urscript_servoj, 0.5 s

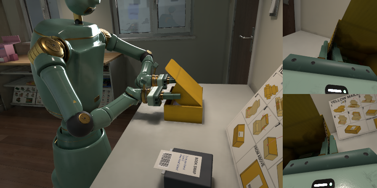R joints 52 29 -72 110 -22 -90 116, 606 -111 118, 100 -6 7, -6 -100 -4, 2. L joints 75 31 -99 112 -1 -109 140, 604 113 115, 100 5 4, 5 -100 5, 14. Torso joints 201. Base. Camera 673 -885 440, -26 89 -37, 96 26 -6
servoj([0.9093, 0.5034, -1.2631, 1.9284, -0.3893, -1.5744, 2.0219]) # right
rq_move(250) # right
servoj([1.3101, 0.5430, -1.7345, 1.9487, -0.0176, -1.9039, 2.4461]) # left
rq_move(222) # left
set_torso([0.201])
set_base([0.000, 0.000, 0.0000])

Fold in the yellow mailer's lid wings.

servoj([0.9049, 0.5048, -1.2592, 1.9316, -0.3783, -1.5736, 2.0226]) # right
rq_move(255) # right
servoj([1.2621, 0.5433, -1.7090, 1.9928, -0.0137, -1.9700, 2.4304]) # left
rq_move(221) # left
set_base([0.000, 0.000, -0.0004])
